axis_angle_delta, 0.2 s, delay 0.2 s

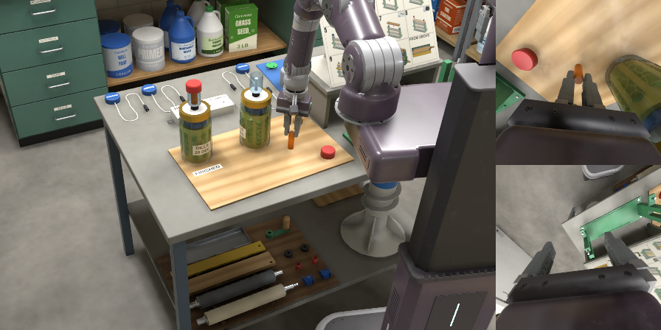R 403 -293 1142, 0 0 -100, 0 100 0, 94. L 456 246 832, 0 0 -100, 42 91 0, 19. Base. Camera -970 608 1879, 77 -12 -63, -14 -99 2

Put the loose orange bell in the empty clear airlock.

right position: 0.0 0.0 0.0
left position: 0.1 0.0 1.6; rotation: 0.11 -0.98 -0.15 0.1; gripper: 1.2
base: 0.0 0.0 0.0
